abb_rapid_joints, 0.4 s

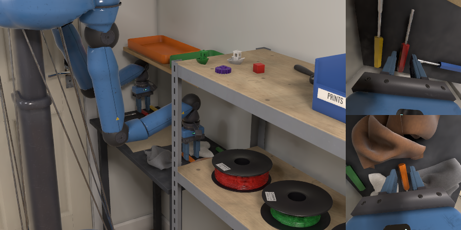R joints 1 -1 108 0 -106 -88, 433 -222 35, 2 0 -100, -100 5 -2, 36. L joints 19 16 86 0 -101 74, 516 361 31, 3 0 -100, -100 -4 -3, 37. Torso joints 658. Base. Camera -527 -1724 899, 47 81 -36, 86 -50 0
T_ROB_R: MoveAbsJ [1.1,-0.5,107.8,0.1,-106.1,-88.0], vmax, fine, tool0;
T_ROB_R: g_MoveTo 35.9;
T_ROB_L: MoveAbsJ [18.7,15.9,86.3,0.4,-100.6,73.6], vmax, fine, tool0;
T_ROB_L: g_MoveTo 37.2;
Set_torso [658.3];
Set_base [0.0,0.0,0.0];

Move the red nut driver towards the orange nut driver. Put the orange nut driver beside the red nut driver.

T_ROB_R: MoveAbsJ [2.3,-0.5,104.3,-0.1,-103.2,-89.0], vmax, fine, tool0;
T_ROB_L: MoveAbsJ [18.4,17.0,81.7,0.0,-99.0,73.8], vmax, fine, tool0;
Set_base [0.2,0.1,0.0];
